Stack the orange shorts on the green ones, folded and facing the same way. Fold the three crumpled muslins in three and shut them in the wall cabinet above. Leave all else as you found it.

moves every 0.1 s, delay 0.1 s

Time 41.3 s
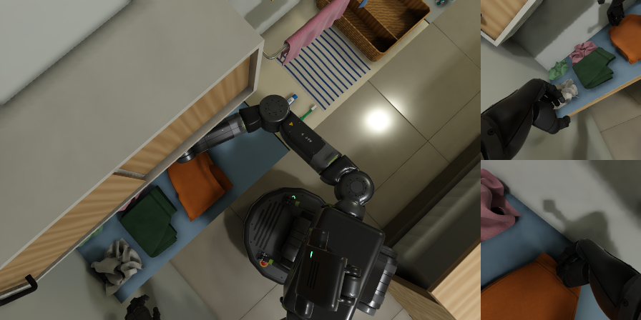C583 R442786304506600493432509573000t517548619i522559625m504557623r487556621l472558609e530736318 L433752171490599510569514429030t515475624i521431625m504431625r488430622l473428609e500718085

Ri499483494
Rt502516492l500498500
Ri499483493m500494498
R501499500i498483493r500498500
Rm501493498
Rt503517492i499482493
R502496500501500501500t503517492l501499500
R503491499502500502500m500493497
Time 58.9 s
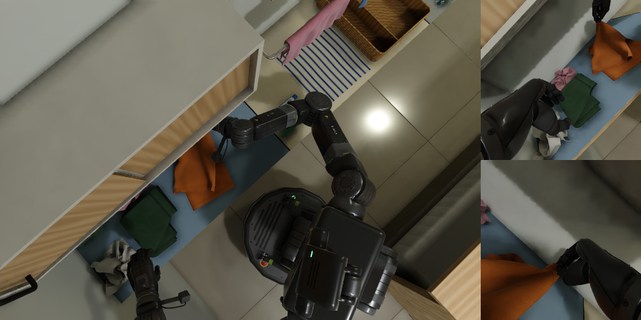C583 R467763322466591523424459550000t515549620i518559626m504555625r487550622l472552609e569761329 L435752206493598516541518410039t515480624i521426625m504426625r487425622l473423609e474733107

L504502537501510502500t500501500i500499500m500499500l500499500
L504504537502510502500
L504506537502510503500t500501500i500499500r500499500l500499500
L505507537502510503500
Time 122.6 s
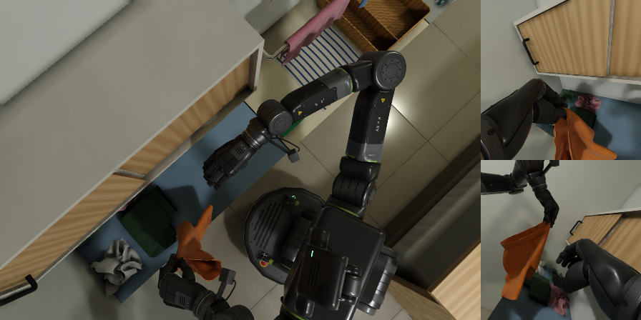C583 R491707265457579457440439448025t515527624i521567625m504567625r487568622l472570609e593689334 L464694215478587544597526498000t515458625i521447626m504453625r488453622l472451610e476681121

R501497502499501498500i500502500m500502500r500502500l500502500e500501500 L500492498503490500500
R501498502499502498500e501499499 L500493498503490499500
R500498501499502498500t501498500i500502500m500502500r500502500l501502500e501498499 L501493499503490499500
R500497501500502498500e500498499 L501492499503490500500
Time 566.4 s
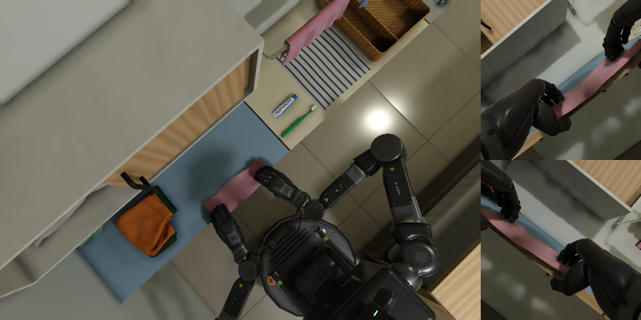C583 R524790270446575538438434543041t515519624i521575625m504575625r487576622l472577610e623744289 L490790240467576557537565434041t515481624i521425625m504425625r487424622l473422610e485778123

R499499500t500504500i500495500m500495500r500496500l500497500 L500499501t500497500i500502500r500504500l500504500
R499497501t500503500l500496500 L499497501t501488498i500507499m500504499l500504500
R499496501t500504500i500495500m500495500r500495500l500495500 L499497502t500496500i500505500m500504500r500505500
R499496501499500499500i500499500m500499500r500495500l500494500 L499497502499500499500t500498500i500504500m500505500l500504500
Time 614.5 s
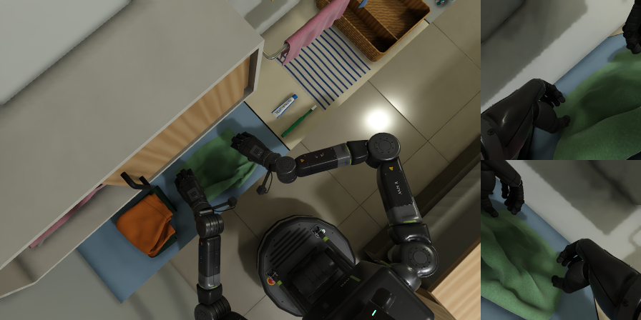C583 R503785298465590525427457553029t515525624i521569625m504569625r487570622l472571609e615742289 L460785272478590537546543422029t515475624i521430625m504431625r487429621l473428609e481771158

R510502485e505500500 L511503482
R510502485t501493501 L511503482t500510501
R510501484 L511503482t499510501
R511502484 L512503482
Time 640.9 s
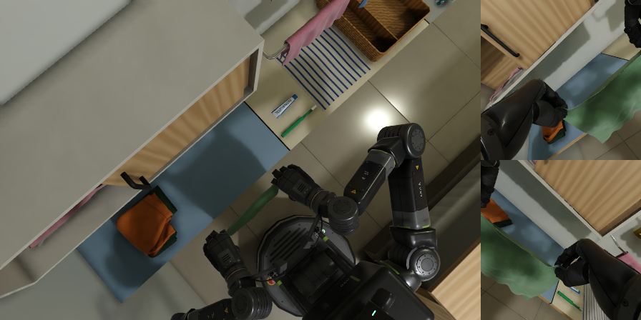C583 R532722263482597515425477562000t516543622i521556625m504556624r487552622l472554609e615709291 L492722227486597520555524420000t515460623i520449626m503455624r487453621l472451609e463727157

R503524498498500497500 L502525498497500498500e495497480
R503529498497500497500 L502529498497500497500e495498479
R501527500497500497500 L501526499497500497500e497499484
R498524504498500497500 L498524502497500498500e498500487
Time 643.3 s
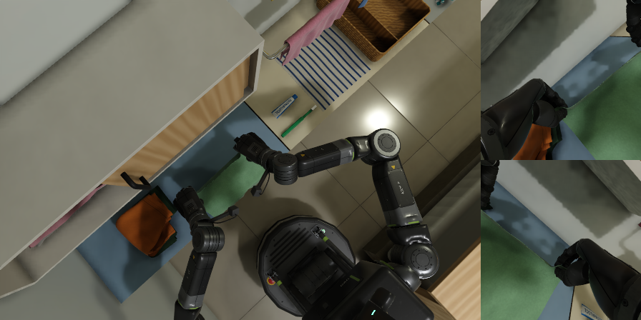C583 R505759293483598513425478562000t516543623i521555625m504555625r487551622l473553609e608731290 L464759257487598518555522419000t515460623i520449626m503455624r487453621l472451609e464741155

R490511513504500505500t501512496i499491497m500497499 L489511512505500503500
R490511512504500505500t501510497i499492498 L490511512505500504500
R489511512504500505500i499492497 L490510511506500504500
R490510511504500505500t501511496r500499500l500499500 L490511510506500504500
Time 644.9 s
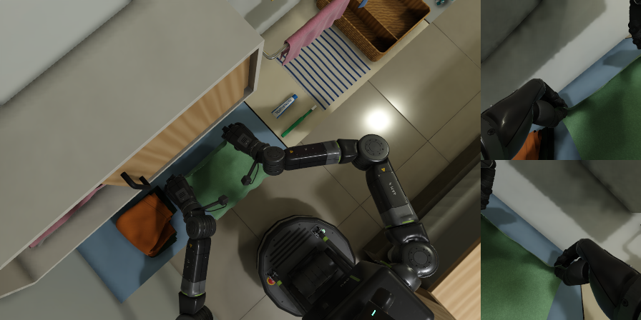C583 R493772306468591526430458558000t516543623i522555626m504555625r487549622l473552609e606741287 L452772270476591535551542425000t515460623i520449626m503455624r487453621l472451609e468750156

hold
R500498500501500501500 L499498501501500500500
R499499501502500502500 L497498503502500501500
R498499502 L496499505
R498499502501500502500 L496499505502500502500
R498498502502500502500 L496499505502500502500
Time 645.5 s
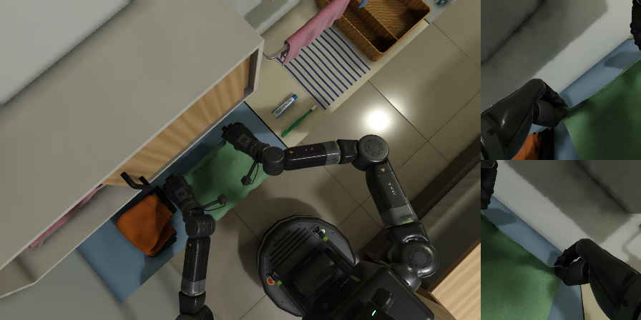C583 R492772307466590528430456557000t516543623i522555626m504555625r487549622l473552609e605741287 L451772271475590536550544426000t515460623i520449626m503455624r487453621l472451609e468751157

R499499501502500502500 L497499504502500501500
Le499498502
Re499498501 L500499500
R501499500
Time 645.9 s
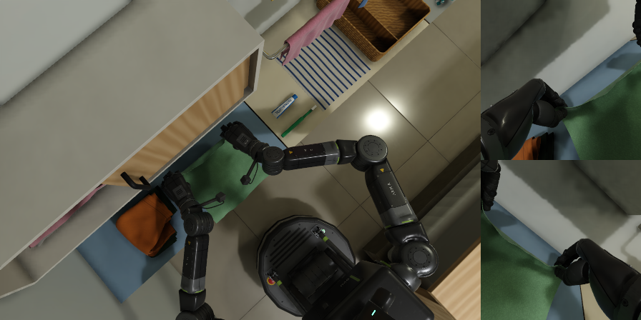C583 R491772308464589529432454556000t516543623i522555626m504555625r487549622l473552609e605742287 L449772273474589538550546427000t515460623i520449626m503455624r487453621l472451609e469751158

hold
hold
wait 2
R505497495501500502500 L505497494502500502500
R509495491503500503500 L509495489504500503500
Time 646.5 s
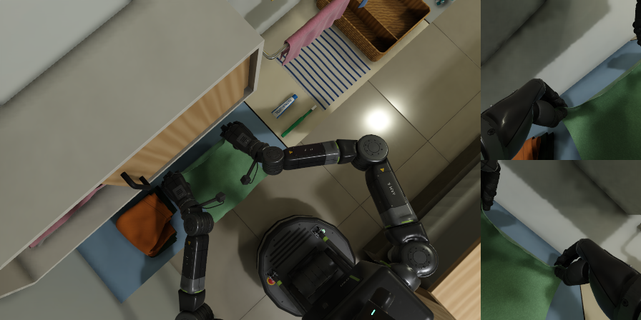C583 R492772308464589529432454556000t516543623i522555626m504555625r487549622l473552609e605742287 L449772274474589538550547427000t515460623i520449626m503455624r487453621l472451609e468750158

R511496489503500504500 L511496487504500503500
R511497489503500504500 L510497488504500503500
R511500489503500504500 L511500489504500502500
R511502489503500503500 L511502489504500502500
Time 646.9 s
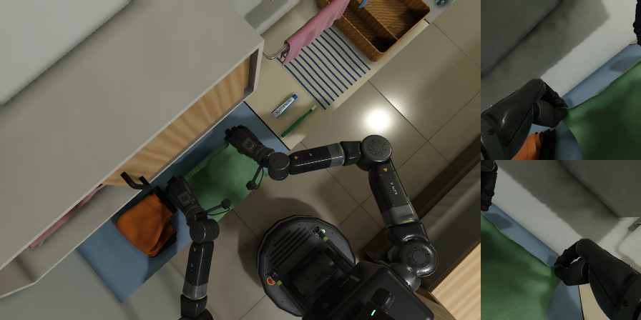C583 R495771305460586532434449555000t516543623i522555626m504555625r487549622l473552609e610744287 L452770270470585543548552429000t515460623i520449626m503455624r487453621l472451609e468754153

R510503489503500503500 L511503488504500503500
R510504489503500504500e509507499 L511504488504500503500
R510505489503500504500 L510505488504500503500
R510506489503500504500l500499500 L510506489504500503500
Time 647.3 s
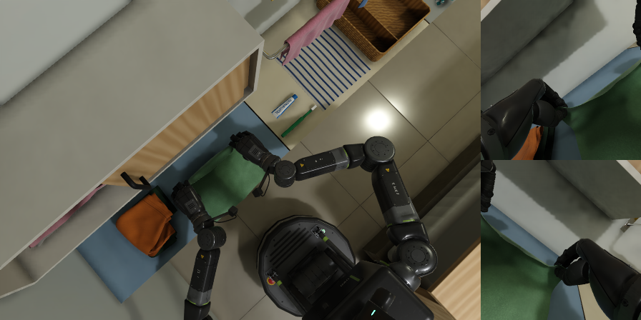C583 R499772300455581537437442552000t516543623i522555626m504555625r487549622l473552609e614748287 L457772264467581548545559433000t515460623i520449626m503455624r487453621l472451609e469758147

R509507490503500504500 L510507490504500502500e503508489
R509508491503500503500 L509508490503500502500
R509509491503500503500 L508508490503500503500
R508509491503500504500 L508509491504500503500
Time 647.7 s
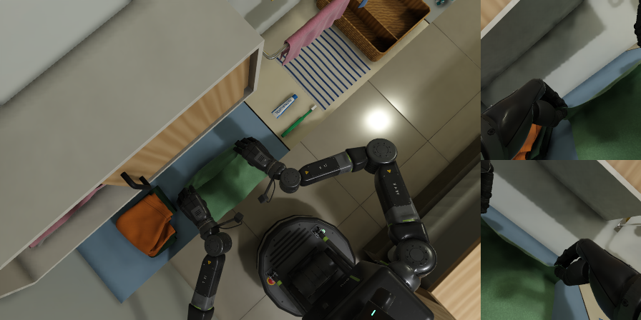C583 R502774296451578540440437549000t516543623i522555626m504555625r487549622l473551609e618753286 L460774261464577552544563436000t515460623i520449626m503455624r487453621l472451609e471762142

R508509492503500504500 L508510492504500503500
R507509493503500503500 L508510493504500503500
R506509493502500503500 L507509493503500502500
R506508494502500503500 L506508493503500502500
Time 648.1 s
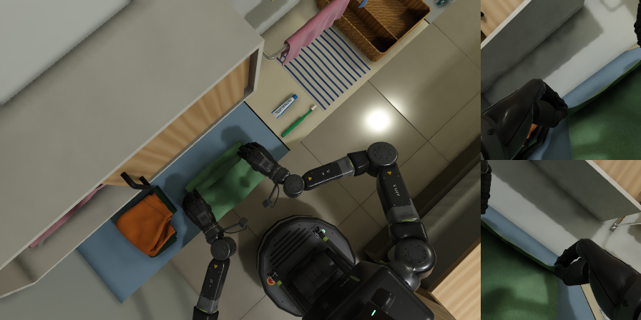C583 R506779293447573544444431546000t516543623i522555626m504555625r487549622l473551609e622758284 L464779257461572557540569440000t515459623i520449626m503455624r487453621l472451609e474767138

R505507495502500502500 L505507494
R504507495502500502500 L505507495502500501500
R504507495e502503498 L504506496502500501500
R504506496501500501500 L503506496
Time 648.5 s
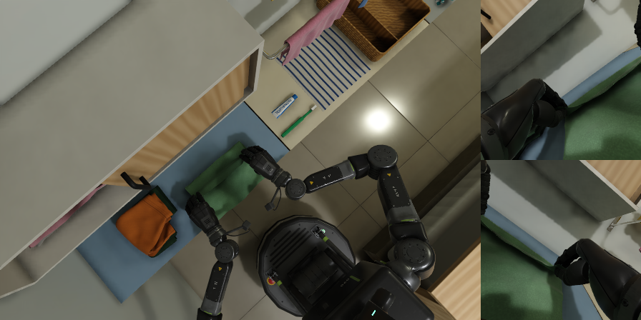C583 R508782291445570545446429544000t516543623i522555626m504555625r487549622l473551609e624761282 L466782255459570559539571442000t515459623i520449626m503455624r487453621l472451609e476770135

L502503497501500501500t504473487
hold
hold
hold
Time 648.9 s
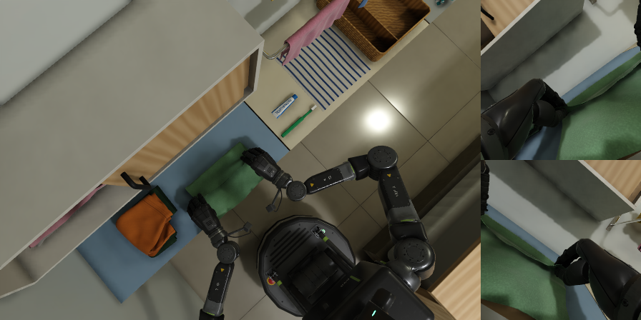C583 R508784289444569546447427544000t516543623i522555626m504555625r487549622l473551609e624762281 L467785254459568560538573443000t515459623i520449626m503455624r487453621l472451609e477772133

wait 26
Rt501511496i499492497r500501500l500501500 L501498500499500499500t503476489i499519492m502506497
R500497499499500499500t500505498i499496498m500499499r500504500l499504500 L501497500t502484494i500511495m501501498r500497500l500497501
R501496498498500498500t500495500i499502499m500504499r500507500l500506500 L502496499498500499500t500501500i501495500m501490501r500493500l499492501
R501495497498500498500t499494501m500502500r500507500l500507500 L503496498498500499500t500501501m500492501l499495500
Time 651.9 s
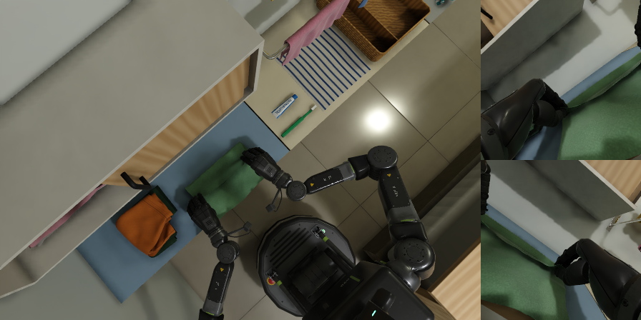C583 R508784290444569546446428544000t516542624i522555626m504555625r487550622l473552609e624762282 L467784254459569560539572443000t515459623i521449626m503455625r487452621l472450609e477771134

R502496497t500488501i500508500m500507500r500510500l500509500 L503495498498500499500t499507501i499491500m501487501r500490500l500492500
R502496497499500498500t500494501i500504501m500503501r500505500l500506500 L503495497498500499500t500503501i500493499m501495500r500497500l501497500
R504495496499500498500t500492500i500507500m500507500r500508500l500507500 L505495496498500498500t500506500i500489499m500493500r500494500l500493500
R506494494499500498500t500498500i500502500m500502500r500503500l500504500 L507495494498500498500t500501500i500498500m500499500r500499500l500498500
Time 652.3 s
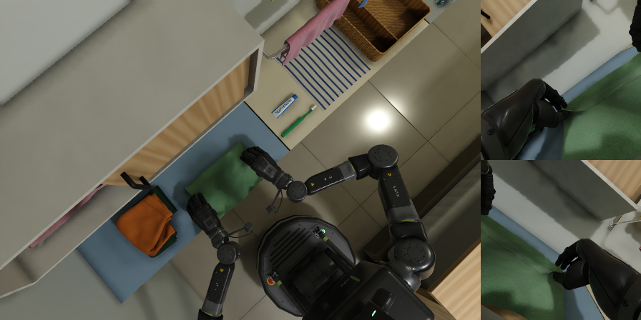C583 R509783288446572544444431546013t515533624i521561625m504561625r487561622l472562609e624760282 L468783253460572557540570441007t515464625i521443626m504442625r487442621l472441609e476770134

R508495492498500498500t500494500i500506500m500506500r500507500l500507500 L508495492498500499500t500506500i500495500m500495500r500493500l500493500e496495497
R509495490t500498500i500502500m500502500r500502500l500503500 L509495490498500499500t500502500i500500499m500498500r500497500l500497500e496495496
R511494488499500499500t500494500i500506500m500506500r500506500l500506500 L511494489t500507500i500494500m500493500r500492500l500492500e498497494
R513493487t500498500i500502500m500502500r500501500l500502500 L513493487t500502500i500499500m500498500r500498500l500498500e500498493
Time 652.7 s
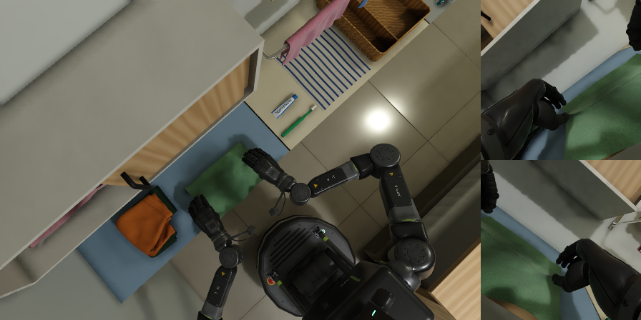C583 R512781285448574543443433547023t515528624i521566625m504566625r487567622l472569609e625759283 L471781250462574555542567439016t515469625i521437625m504438625r487437621l472435609e474768133

R515493486499500499500t500494500i500505500m500506500r500505500l500505500 L515493484499500499500t500506500i500494500m500494500r500494500l500494500
R516494485499500499500t500498500i500502500m500502500r500502500l500502500 L517494483t501502500i500498500m500499500r500499500l500499500
R516496484t500495500i500505500m500505500r500505500l500505500 L517495483t501507500i500493500m500494500r500494500l500494500
R517498484500500499500t500498500i500502500m500502500r500502500l500502500e507500500 L516498483499500500500t500502500i500499500m500498500r500499500l500499500
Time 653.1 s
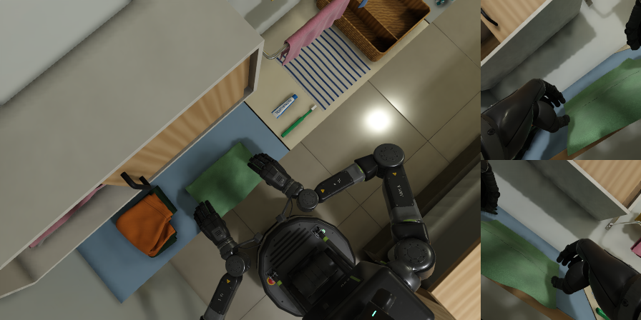C583 R518779279449575542442434548033t515523624i521571625m504571625r487571622l472573609e628759283 L477779244463575554542566438027t515474625i521432625m504432625r487432621l472430610e475768129

R517500483499500499500t500496500i500504500m500503500r500504500l500504500e507500500 L516500482t500506500i500494500m500494500r500494500l500494500
R516501484i500502500r500502500l500502500e507502498 L516502483499500499500t500502500i500499500m500498500r500498500l500498500
R513503486t500497500i500503500m500503500r500503500l500503500 L513503486t500505500i500495500m500495500r500494500l500494500
R510505490500500499500 L509505491t500504500
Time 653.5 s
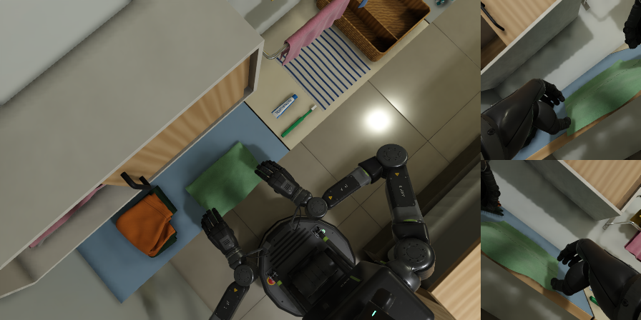C583 R524779273450576541441435549039t515520624i521574625m504574625r487575622l472577610e632760282 L483779237463576554542565437036t515478625i521428625m504428625r487427621l472425610e476769124

R506510494 L505510495i500497500m500497500
R502513498500500500500 L502513498
R501515499501500501500 L501515500500500501500e503503497
R500514499i500499500m500499500r500499500l500499500 L500514500501500501500r501501500l500501500e503503498
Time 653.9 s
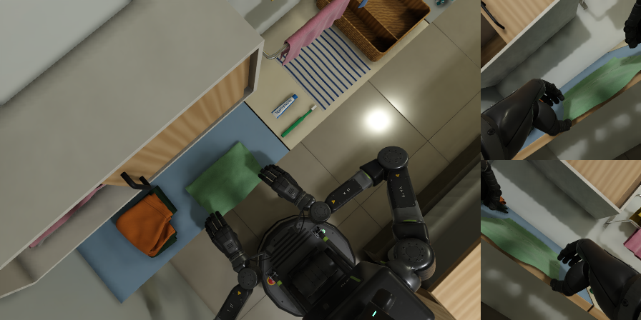C583 R527783270450577541441436549043t515518624i521576625m504577625r487577622l472579610e634762281 L486783234463576553543565437044t515483625i521424625m504424625r487423621l472421610e478770122

R500512499 L500512500
R500510500 L499510500t500499500i500501500m500501500r500501500
R499507501 L499507502
R499505502t500501500 L499506502
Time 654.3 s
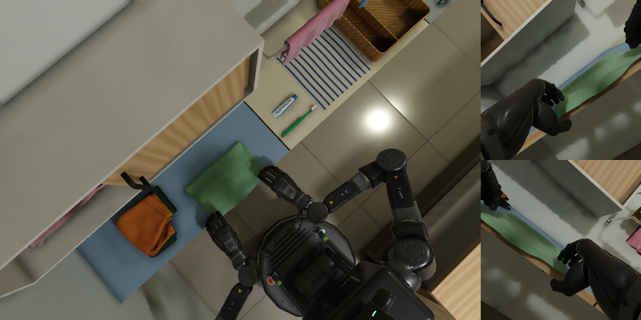C583 R527789270450576542441435548043t515518624i521576625m504576625r487576622l472578610e634765279 L485789234463576554542566437044t515483625i521424625m504424625r488424621l472422610e479772121

R500503501
hold
hold
hold
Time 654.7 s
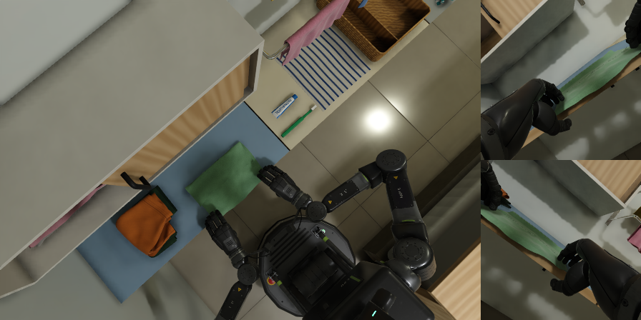C583 R527791270450576542441435548042t515518624i521576625m504576625r487576622l472578610e634765279 L485791235463576554542566437042t515482625i521425625m504425625r487424621l472422610e479772121

R499499500t500502500i500499500r500498500l500498500 L500500500t500497500i500501500m500501500r500503500l500503500
R498500501t501507499i500496499m500498499r500495500l500495500 L499501501t500492499i500504500m500502500r500505500l500505500
R498500502t500504500i500495500m500495500l500497500 L499500502t500496500m500504500l500503500
Rt501506499i500496500m500498500r500496500l500496500 Lt500493498i500504499m500503499r500504500l500504500
R499498501t500499500i500500501r500497500l500498500 L500498501t500500501i500502500m500502500r500502500l500501500
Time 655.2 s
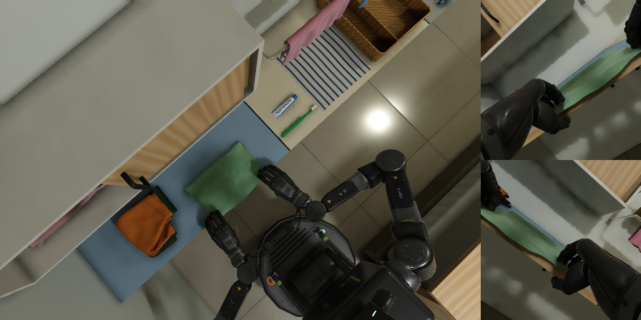C583 R526791271450576542441435548034t515523624i521571625m504572625r487571622l472574610e634765279 L485791235463576554542566437033t515476624i521429625m504428625r487429621l473426610e479773121

R499497501t500502500i500496500m500495500r500496500l500495500 L500498501t500497500i500504500m500505500r500504500l500504500
R499497501499500499500i500495500m500495500e496495503 L499497502499500499500l500504500
R499497500498500498500t500503501i500494500m500495500r500496500l501495500 L499496502497500498500t500496500i500504500m500505500r500505500l500505500
R499496501497500497500t500503500i500496500m500495500 L499496501496500498500t500498500i500501500m500501500r500505500l500505500
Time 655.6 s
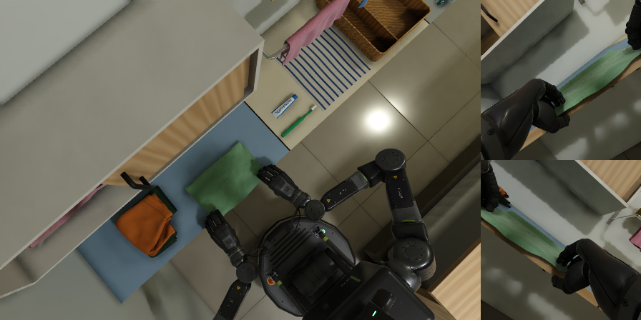C583 R525790272451577541441436549027t515525624i521567625m504568625r487567622l472569610e633764279 L484791236464577553543564437026t515473624i521433625m504433625r487433621l473430610e479772122

R499495501496500496500t500504500i500495500m500495500r500496500l500496500 L500496501496500497500t501491498i500504499m500502499r500504500l500505500
R498495502496500495500t500504500m500495500 L499495501495500496500t500499500i500501500m500502500l500503500
R498495501495500494500t500504500i500496500m500495500r500496500l500496500 L499494502493500495500t500498500i500503500m500504500r500503500l500504500
R499494501494500493500t499504500 L499494502492500495500t499499501i500502501m500504501
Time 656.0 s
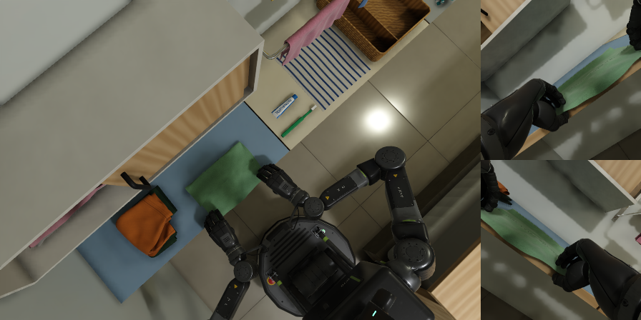C583 R525789272456582536437443552017t516530624i521562626m504562625r487563622l472565610e631762281 L484789237468582547546557432018t516468624i521436625m504435625r487438621l473436610e477771125

R499493501494500492500t499504500i500497500m500496500r500496500l500496500 L500493502492500495500i500503500m500504500r500504500l500503500
R499492500494500492500t500504500 L500492501492500495500t500497500i500504500m500505500
R499492501494500493500t501506498i500495498m500498499r500494500l500494500 L500492501493500495500t500497499i500502499m500501499r500504500l500503500e491489512
R498492501496500495500t502515495i500490497m500496498r500493500l500494500 L499492502495500496500t501488496i500506498m500503499r500503500l500504500e493490510
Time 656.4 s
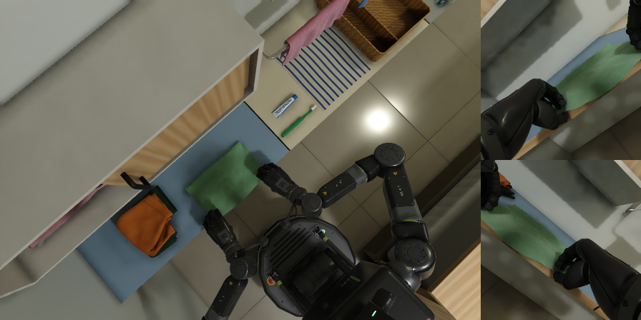C583 R524787272465589528431455557008t515535624i521558626m504558625r487558622l472560610e628758283 L484787237474589537550545426011t515466624i521440625m504441625r487442622l473439610e474767129

R498494501498500497500t500503500i500496500m500496500r500495500 L498493502497500498500t500497500i500504500m500504500r500504500l500506500
Rt499498502r500494499l500494500 L499496501498500499500i500501501r500505500l500506499
R501498500t499493502i500504501m500497501r500494499l500494500 Lt499502502i500501501m500504500r500505500l500506499
Rm500496500 Lt500499501i500504500m500504500r500505500l500506500
